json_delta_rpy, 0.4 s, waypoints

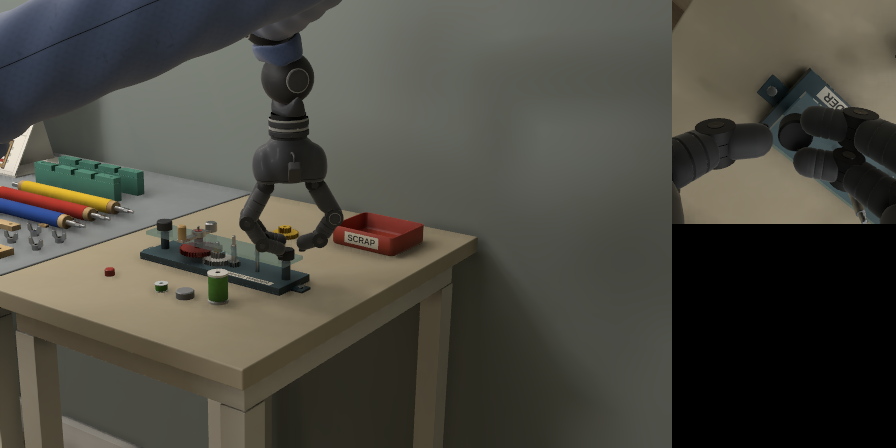R 715 -247 61, 3 -1 -100, -73 68 -3, 16, tips 0 -19 158, 15 20 161, -15 18 158. Base. Camera -245 -1187 506, 72 63 -29, 67 -74 2

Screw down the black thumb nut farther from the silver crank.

{"arm": {"position": {"x": -1.2, "y": 0.0, "z": 7.9}, "rotation": {"roll": 0.3, "pitch": 1.3, "yaw": 0.3}, "grip": 0.12, "thumb": {"thumb_x": 0.0, "thumb_y": -2.0, "thumb_z": 0.0}, "index": {"index_x": 0.0, "index_y": -1.0, "index_z": -11.3}, "middle": {"middle_x": 0.0, "middle_y": 2.4, "middle_z": 3.7}}}
